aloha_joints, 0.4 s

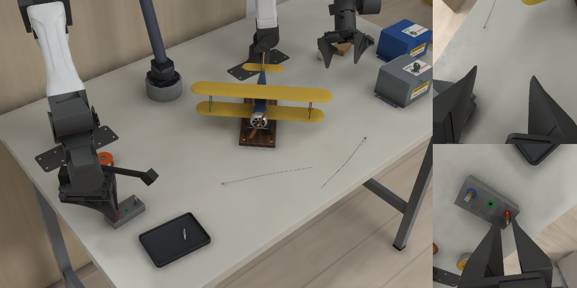R joints -19 -2 125 56 90 110, 325 -347 839, 0 -1 -100, 78 -63 1, 17. L joints -50 -7 133 51 43 58, 307 360 909, 58 -45 -68, -81 -41 -42, 75. Camera 1027 -638 1665, -58 47 -66, 63 78 0
[-0.871, -0.122, 2.323, 0.898, 0.744, 1.020, 1.00, -0.325, -0.031, 2.189, 0.978, 1.579, 1.928, 0.23]

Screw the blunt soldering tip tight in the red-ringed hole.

[-0.871, -0.122, 2.323, 0.898, 0.744, 1.020, 1.00, -0.339, 0.075, 2.084, 0.978, 1.568, 1.332, 0.23]
